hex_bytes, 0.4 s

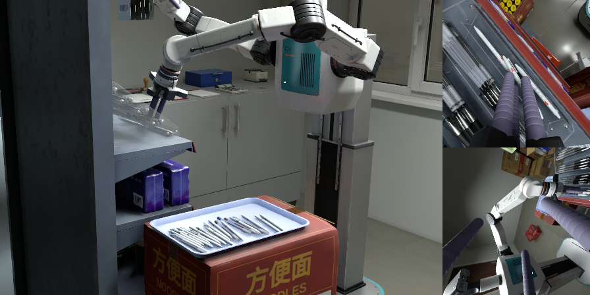R -191 18 2066, 44 37 -82, -87 41 -28, 116. L -217 394 1866, -36 90 24, 93 34 15, 16. Camera 1436, 0 25 97, 100 -2 0

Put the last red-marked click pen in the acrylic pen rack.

80080080080080080000096184C5C4800800800DCA
